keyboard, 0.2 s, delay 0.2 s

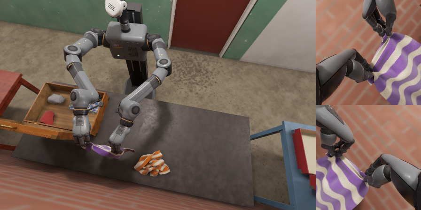R -320 735 113, -8 82 -57, 21 -54 -81, 0, tips 18 41 123, 24 55 126, 6 53 125, -13 48 121. L -186 774 88, -9 82 -56, 44 54 71, 0, tips 15 -39 124, 24 -52 125, 6 -55 126, -13 -47 121. Base. Camera 1999, 2 92 39, 100 -3 0

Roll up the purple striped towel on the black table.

-
